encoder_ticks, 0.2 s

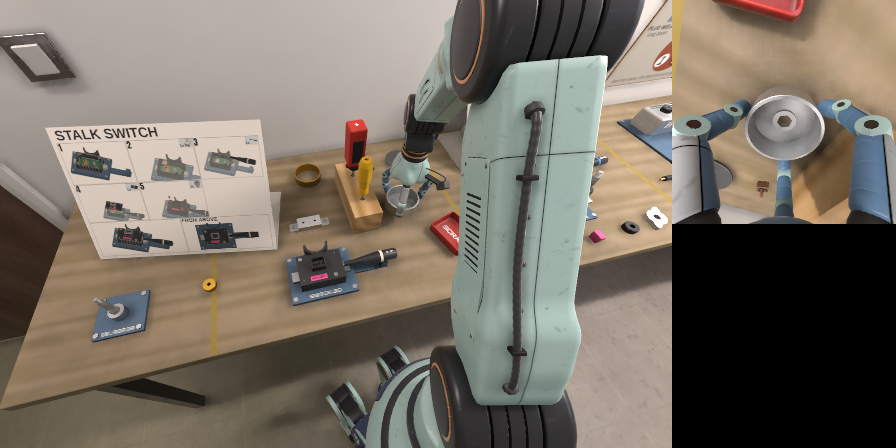R joints 34 23 108 8 40 -110, 368 -259 878, -1 0 -100, 33 94 0, 84, tips 0 -50 147, 44 25 147, -42 25 147. Torso joints 228. Base. Head -33 54. Camera 36 170 1466, 49 -32 -81, -55 -84 0
2430,2314,3282,2137,2508,798,84,0,-50,147,44,25,147,-42,25,147,228,0,0,2048,1672,2663

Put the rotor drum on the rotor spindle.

2430,2314,3282,2137,2508,798,65,0,-16,137,2,2,130,-2,1,129,228,0,0,2048,1673,2663
